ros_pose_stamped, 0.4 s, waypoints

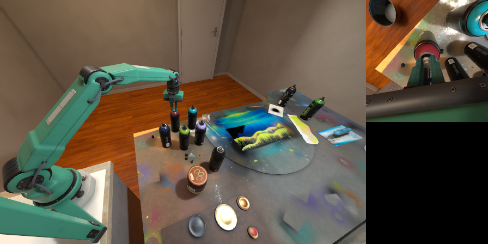R 590 -172 999, 0 0 -100, 28 -96 0, 15. Camera 54 -485 1499, 64 30 -71, 43 -91 0
pose: {position: {x: 0.5904, y: -0.1718, z: 0.9992}, orientation: {x: 0.990, y: 0.140, z: 0.000, w: 0.000}}
gripper: {position: 0.0151}

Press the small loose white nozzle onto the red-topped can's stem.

pose: {position: {x: 0.5904, y: -0.1710, z: 0.9939}, orientation: {x: 0.990, y: 0.140, z: 0.000, w: 0.000}}
gripper: {position: 0.0002}
